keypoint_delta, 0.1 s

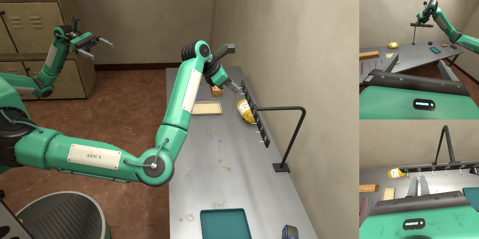R 199 519 755, 71 69 11, 16 0 -99, 9. L -337 509 1018, 86 17 -48, -49 1 -87, 110. Camera 865, 0 66 75, 100 0 0

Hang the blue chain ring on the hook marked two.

R504501500504498496502497505 L500500500500500500500500500
